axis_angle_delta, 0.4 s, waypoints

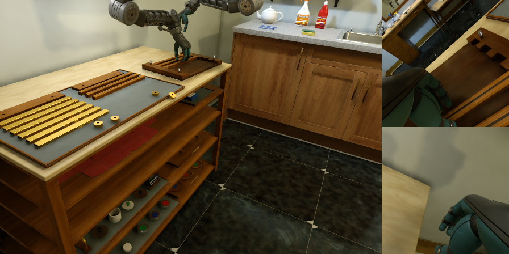R 364 -292 974, 0 0 -100, 100 0 0, 26, tips 15 27 124, 24 67 125, 6 67 125, -10 40 66. L 146 -95 866, 15 -5 -99, 96 23 13, 22, tips 14 -23 125, 22 -60 123, 3 -60 121, -10 -40 66. Base. Camera -983 887 1295, 62 -60 -50, -67 -74 5

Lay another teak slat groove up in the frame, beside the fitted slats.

right position: 0.0 0.0 0.0; gripper: 2.6; index: 0.0 0.0 0.0; middle: 0.0 -0.1 0.0; ring: 0.0 0.0 -0.1
left position: -1.4 6.7 4.0; rotation: 0.23 0.83 0.51 1.5; gripper: 2.6; thumb: 0.1 -0.2 -0.1; index: 0.1 -0.7 0.2; middle: 0.3 -0.7 0.4; ring: 0.0 0.0 0.0
base: 0.0 0.0 0.0
